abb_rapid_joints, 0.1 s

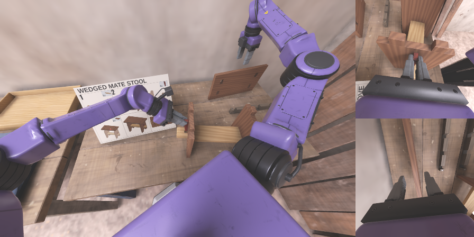R joints 148 68 32 54 56 121 41, 442 -692 269, -3 -14 -99, -96 29 -1, 50. L joints 99 5 82 89 130 58 -80, 329 -215 197, -47 -64 -61, -80 60 0, 11. Torso joints 663. Base. Head -34 55. Camera 110 -41 608, 48 -32 -82, -56 -83 0
T_ROB_R: MoveAbsJ [148.4,67.8,32.2,53.8,56.2,121.4,41.0], vmax, fine, tool0;
T_ROB_R: g_MoveTo 49.7;
T_ROB_L: MoveAbsJ [99.3,5.2,81.8,89.4,129.7,58.3,-79.9], vmax, fine, tool0;
T_ROB_L: g_MoveTo 11.4;
Set_torso [662.7];
Set_base [0.0,0.0,0.0];
Set_head [-34.0,54.6];

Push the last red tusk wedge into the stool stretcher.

T_ROB_R: MoveAbsJ [148.4,67.8,32.2,53.9,56.3,121.4,41.0], vmax, fine, tool0;
T_ROB_L: MoveAbsJ [98.7,5.3,81.4,89.7,129.5,57.7,-79.9], vmax, fine, tool0;
T_ROB_L: g_MoveTo 0.0;
Set_base [0.2,0.0,0.0];
